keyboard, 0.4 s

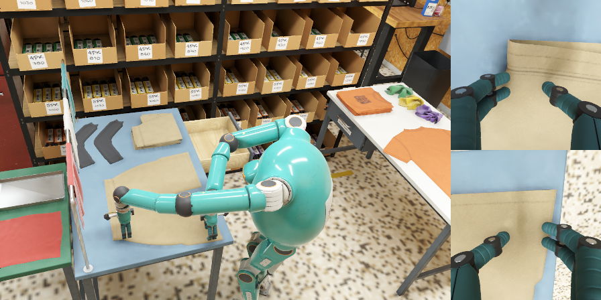R 67 1447 1099, 0 100 0, 33 0 -94, 44, tips 0 -31 145, 12 30 146, -12 30 146. L -309 1447 1079, 0 100 -1, -32 1 95, 43, tips 0 31 145, 12 -29 146, -12 -29 146. Base. Camera 2279, 6 65 76, 100 -10 0

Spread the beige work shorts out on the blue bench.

R> f5 L> f6 x1
